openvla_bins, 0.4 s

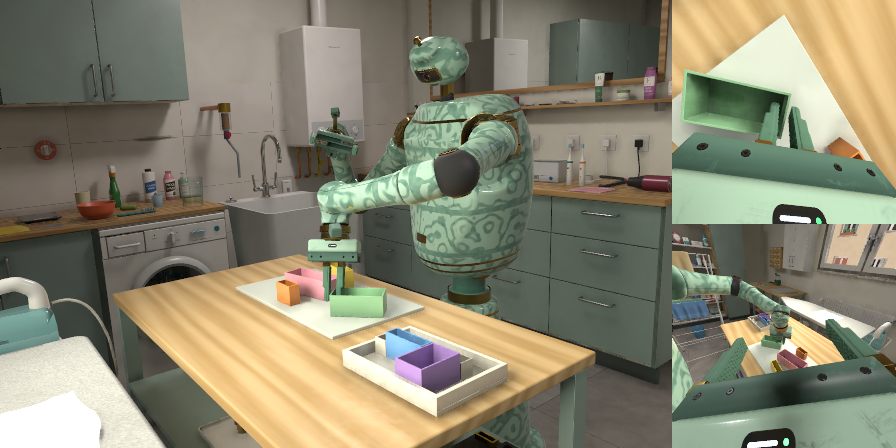R -6 -220 1521, -2 26 -97, -97 -25 -5, 110. L -6 156 1183, -3 99 -14, -98 0 22, 15. Base. Camera 425, -5 -98 -19

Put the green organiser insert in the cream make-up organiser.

128 128 128 128 128 128 255 128 128 128 128 128 128 1 128 128 128
